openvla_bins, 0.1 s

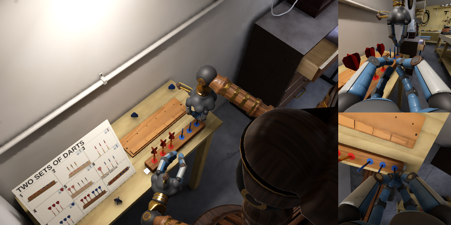R 131 11 1559, -4 54 84, 96 -22 18, 0, tips 0 -8 178, 10 0 179, 0 10 179, -9 0 179. L 33 188 1454, 35 -77 53, 69 -17 -70, 18, tips 0 19 179, 18 0 178, 0 -19 179, -19 0 179. Base. Camera 1431, 3 -54 -84

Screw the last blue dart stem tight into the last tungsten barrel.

128 128 128 126 146 159 0 128 128 128 128 128 128 128 128 128 128 128 128 128 128 128 128 128 128 24 128 128 128 128 128 128 128 128 128 128 128 128 128 128 128
